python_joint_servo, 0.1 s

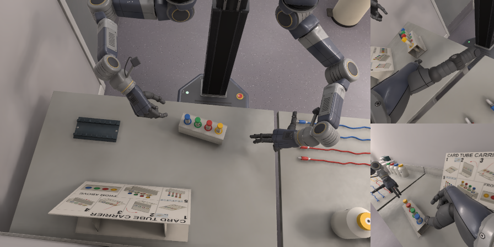R joints 83 84 -83 96 130 -60 2, 456 -241 219, -18 70 -69, 96 27 2, 22, tips 15 21 125, 15 72 125, 6 43 74, -10 40 66, -22 39 60. L joints 47 67 -73 71 96 -93 -82, 493 219 51, 2 7 -100, 24 97 7, 64, tips 123 -19 41, 21 -42 64, 4 -153 102, -16 -136 102, -17 -40 55. Torso joints 573. Base. Camera 913 -134 1156, -40 -2 -92, -8 100 1
right.servo_j([1.444, 1.471, -1.453, 1.671, 2.269, -1.040, 0.041])
right.gripper.move(0.022)
right.move_thumb(0.015, 0.021, 0.125)
right.move_index(0.015, 0.072, 0.125)
right.move_middle(0.006, 0.043, 0.074)
right.move_ring(-0.010, 0.040, 0.066)
right.move_little(-0.022, 0.039, 0.060)
left.servo_j([0.821, 1.172, -1.282, 1.237, 1.670, -1.623, -1.432])
left.gripper.move(0.064)
left.move_thumb(0.123, -0.019, 0.041)
left.move_index(0.021, -0.042, 0.064)
left.move_middle(0.004, -0.153, 0.102)
left.move_ring(-0.016, -0.136, 0.102)
left.move_little(-0.017, -0.040, 0.055)
torso.move(0.573)
base.move(0.000, 0.000, 0.000)

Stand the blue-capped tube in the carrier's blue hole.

finish()
